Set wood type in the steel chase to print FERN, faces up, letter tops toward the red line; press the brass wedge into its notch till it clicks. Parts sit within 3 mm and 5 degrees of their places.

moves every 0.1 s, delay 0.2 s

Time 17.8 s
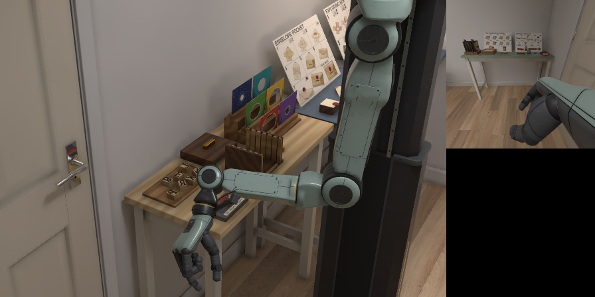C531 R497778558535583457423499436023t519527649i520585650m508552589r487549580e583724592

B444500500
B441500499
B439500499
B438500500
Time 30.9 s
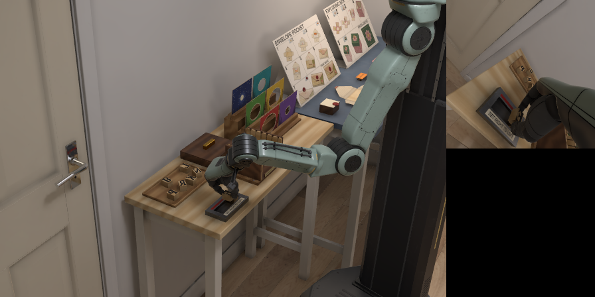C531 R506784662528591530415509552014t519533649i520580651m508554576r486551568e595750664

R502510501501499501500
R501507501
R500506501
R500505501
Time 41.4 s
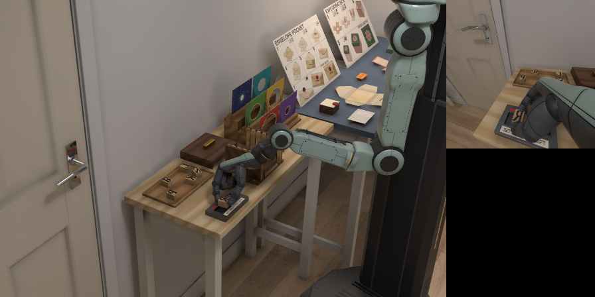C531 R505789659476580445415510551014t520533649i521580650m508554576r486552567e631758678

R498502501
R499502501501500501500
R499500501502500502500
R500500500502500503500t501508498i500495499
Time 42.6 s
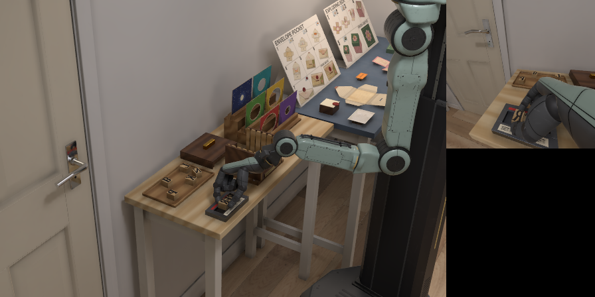C531 R505790660470580449415501552014t520533649i520580650m508554576r486552567e635758679

Rt500499500i500501500
hold
Rt500499500i500501500
Ri500501500
Rt500497500i500503500
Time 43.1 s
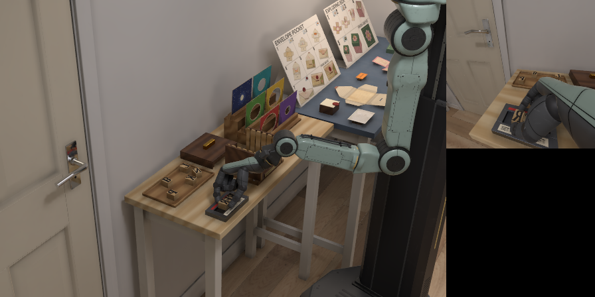C531 R505790660470580449415501552017t520532649i520581650m508554576r486552567e635758679

Ri499503500
hold
hold
R500500500
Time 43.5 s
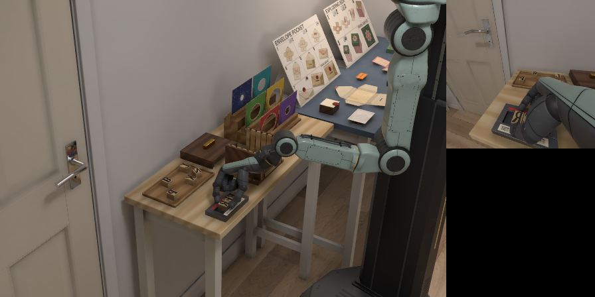C531 R505790660470580449415501552021t520529649i520584650m508554576r486552567e635758679

R500495500
R499489501501498499500i500501500
R496487506504491498500t500499500m500499505r500498504
R493487512507483497500m500498508r500497508
R490488515509477496500t499498500i500501500m500498509r500497508
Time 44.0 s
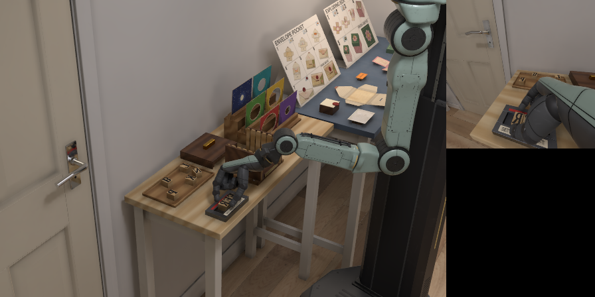C531 R505787660472581449413501549021t520529649i520585650m508554576r486552568e632758678

R489491516510474496500m499500507r500499506
R490493516510474498500m499501505r500499505
R491493516511474499500m500500503
R491494515512474500500m500500502
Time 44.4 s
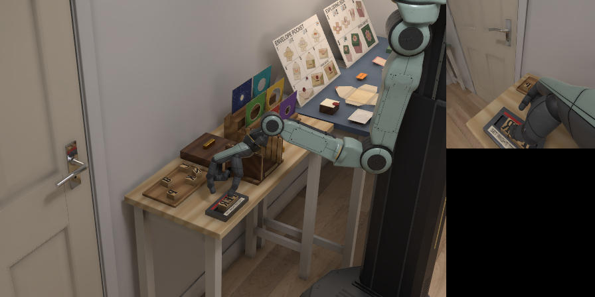C531 R501783667493589455401501516023t520527649i520586650m508552586r486549577e616756681

R491495515512474501500
R491495515511473502500m500501501
R492495515511474503500
R493496515510474504500
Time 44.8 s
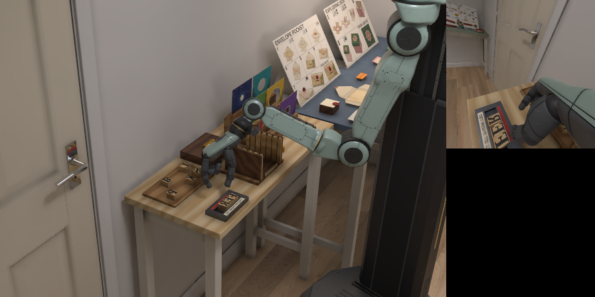C531 R498781674507596472403500476023t519527649i520586650m508552589r487548579e600752686

R493497515510474505500
R493497515509474506500
R494497515509474507500
R494497516508474508500
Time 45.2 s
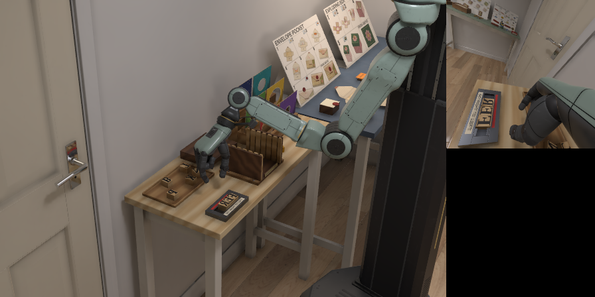C531 R494780682507599490421500439023t519527649i520586650m508552589r487548579e590748690

R494498516507474509500
R494499516506474509500
R495499517505474509500
R495499517504474510500
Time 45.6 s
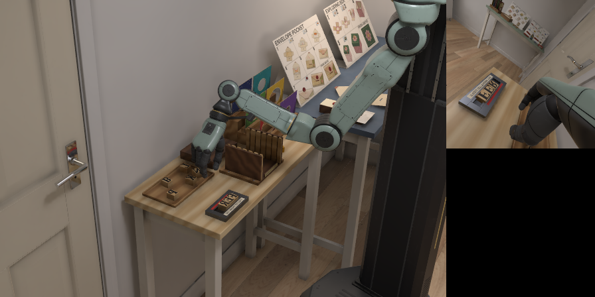C531 R491779689495600503452500413023t519527649i520586650m508552589r487548579e583744694

R495500517503474511500
R495500518501474511500
R495500519500474511500
R494501519500474511500
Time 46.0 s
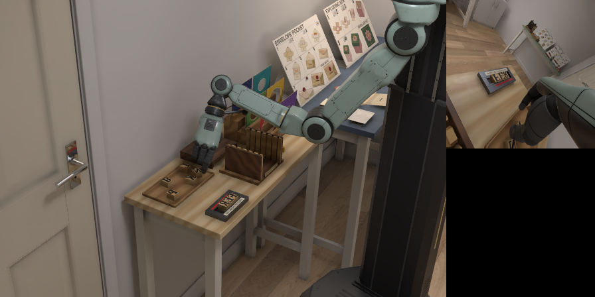C531 R488779697478597502490500400023t519527649i520586650m508552589r487548579e577739699

R494503519499474511500
R494504518498475510500
R495505517497477509500
R496506512498484506500
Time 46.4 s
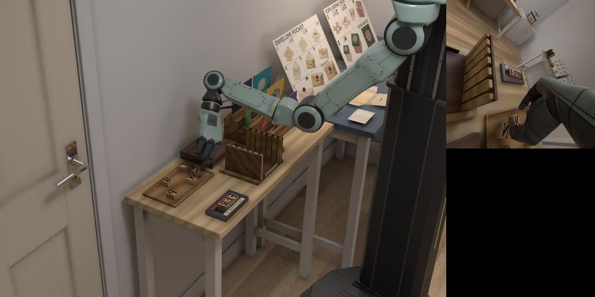C531 R484780705463592488530500405023t519527649i520586650m508552589r487548579e569731706

R498506507499492503500
R500503502500497501500
hold
R500500499
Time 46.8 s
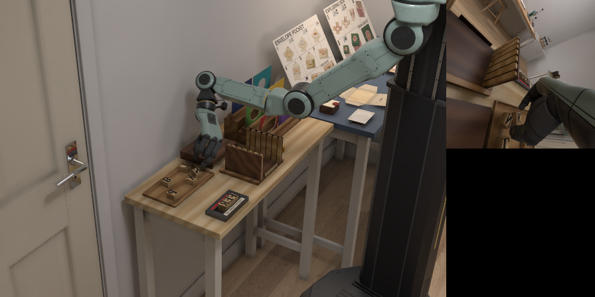C531 R483782709459588476549499413023t519527649i520586650m508552589r487548579e564725710

hold
hold
R497505497
R494510493
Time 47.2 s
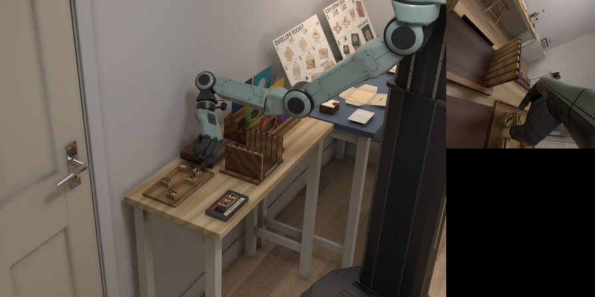C531 R483782709459588477550500413023t519527649i520586650m508552589r487548579e564725710

R495514494
R497516497
R499514499
R500511500
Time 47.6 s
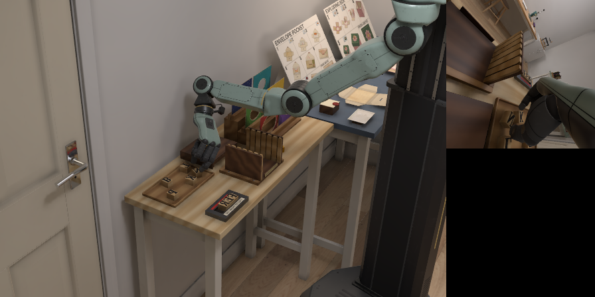C531 R481787706460588477550500413023t519527649i520586650m508552589r487548579e562723710

R501507500
R500504500
hold
R500501500
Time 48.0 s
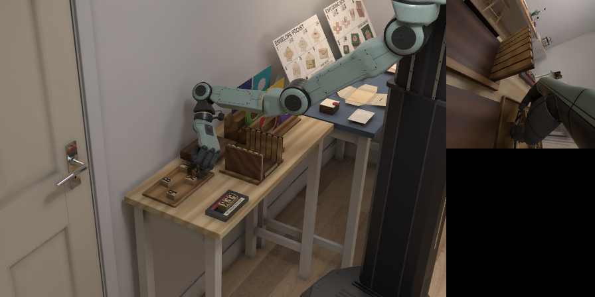C531 R481791706459588477550500413023t519527649i520586650m508552589r487548579e562723710

Rt500502500
Rt500505500i500496500
Rt500509500i501492500
Rt500511500i501489500
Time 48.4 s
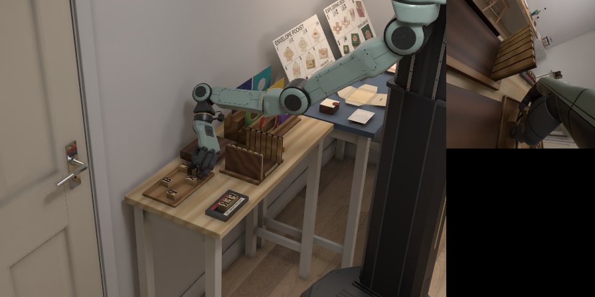C531 R481792706459588477549500413022t520528649i520586650m508552589r487548579e562723710

Rt500501500i500498500
Rt500503499i500497499m500500499r500500499
R500499500t501506498i501494498m500500496r500500496
R500496500t501507498
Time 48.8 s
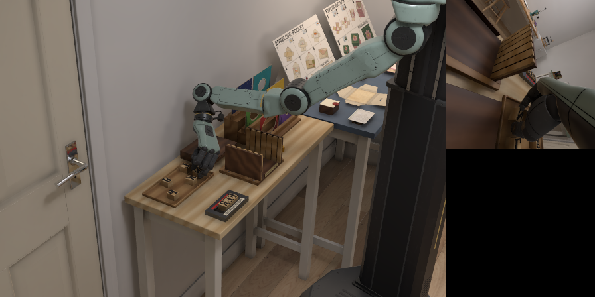C531 R481792706459588477549500413015t519532649i520581650m508553589r487548579e562723710

R500492500t501508498i501492498m500500496r500500496
R501488500m500500496r500500497
R500486500m500500496r500500497
R500487499i501493499m500500496r500501497
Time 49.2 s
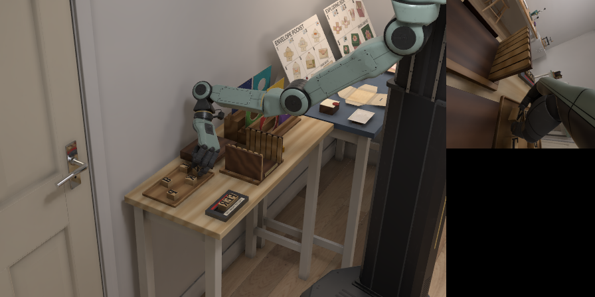C531 R481788706459588477549500413014t520534649i520580650m508553584r487548574e562724710

R500488499
R500493500m500500496r500501497
hold
R500500500m500500497r500501497
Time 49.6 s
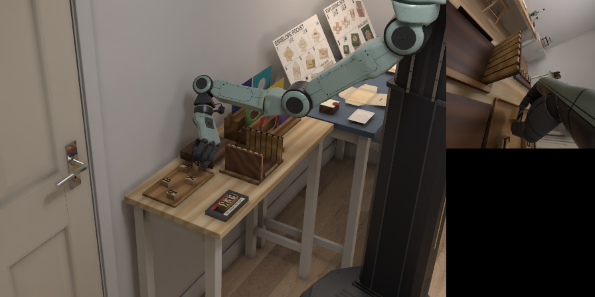C531 R481784706459588477549500413014t520534648i521580650m508553580r486549571e563724709

Rm500501498
R500500499500501500500
R502497495500506500500r500502499
R504495490500512501500
R506496486501516501500
